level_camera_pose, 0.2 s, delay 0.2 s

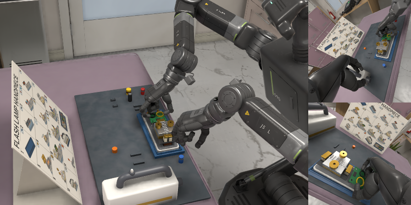R 39 892 1112, 5 99 -14, -95 1 -30, 29, tips 16 17 107, 16 78 108, 6 45 63, -10 43 55, -22 42 51. L 128 770 849, 0 100 -1, 93 -1 -36, 25, tips 15 -27 124, 24 -67 125, 6 -67 125, -10 -40 66, -22 -39 59. Camera 950, 2 60 80, 100 -3 0
R510723528505599486405501470029t500500500i500500500m500500500r500500500l500500500 L532692462500600499593499464025t500500500i500500500m500500500r500500500l500500500

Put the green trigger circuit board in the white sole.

R510726528505599486405501470014t500506498i501492498l501500501 Ll501500500
